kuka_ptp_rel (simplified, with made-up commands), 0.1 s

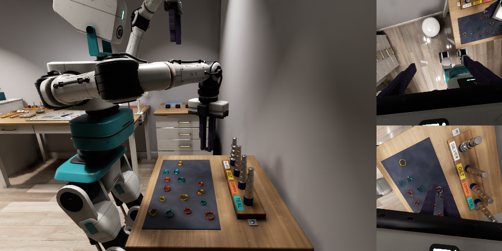R joints 100 31 -95 89 99 -91 -7, 495 -141 132, -1 0 -100, 90 -43 -1, 18. L joints 168 20 -130 70 155 -115 38, 340 180 514, 0 0 -100, 0 -100 0, 128. Torso joints 360. Base. Camera 511 -769 420, -12 94 -31, 99 12 -2

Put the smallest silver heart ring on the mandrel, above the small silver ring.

R: PTP_REL {A1 0.36, A2 -4.71, A3 -0.42, A4 -7.61, A5 1.12, A6 -0.51, A7 7.33}
R: GRIP(0.0)
L: PTP_REL {A1 -0.06, A2 -0.07, A3 0.00, A4 -0.14, A5 0.00, A6 -0.05, A7 -0.03}
